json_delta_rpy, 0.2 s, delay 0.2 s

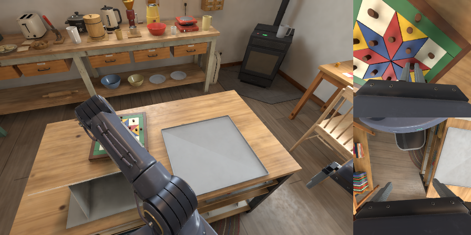R 377 2 398, 0 0 -100, 0 100 0, 110. L -46 771 47, 0 0 -100, -98 -20 0, 12. Base. Head 62 46. Camera 9 72 801, 33 61 -72, 88 -47 0

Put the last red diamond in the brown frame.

{"left": {"grip": 0.24}}
